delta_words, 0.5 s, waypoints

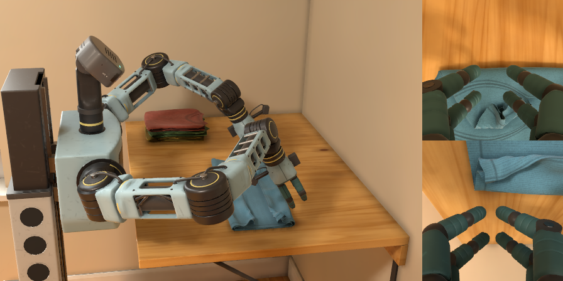R 233 764 1397, 47 88 8, -17 0 99, 10, tips 18 -15 129, 19 11 128, -19 11 128, -19 -12 128. L 159 754 1678, 50 86 9, 17 0 -99, 29, tips 19 24 130, 19 -21 130, -19 -22 130, -19 22 130. Base. Camera 835, 0 39 92, 100 -1 0

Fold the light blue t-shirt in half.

R right 3 away 1 open 12t500495502i500508503m500508503r500492503 L right 3 tipaway 0 open 5t500502501i500496501m500497501r500504501 B500500500
